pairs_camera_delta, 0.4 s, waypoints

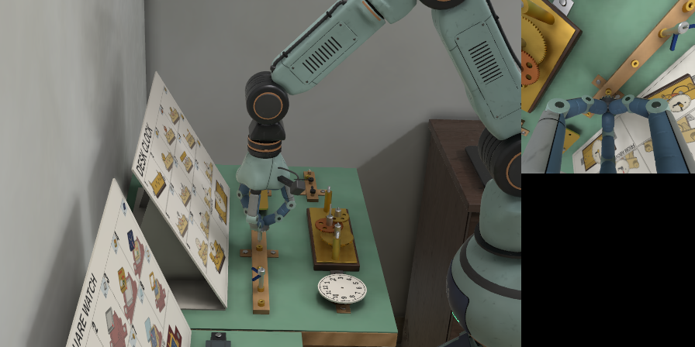R 1 94 1594, -4 89 46, -98 5 -19, 6, tips 0 -11 133, 9 5 132, -10 6 133. Base. Camera 1687, 4 -89 -46

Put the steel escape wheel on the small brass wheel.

position x=+71 y=-42 z=+62 grip=-6 thumb thumb_x=+0 thumb_y=+3 thumb_z=-2 index index_x=-4 index_y=-2 index_z=-3 middle middle_x=+5 middle_y=-3 middle_z=-4
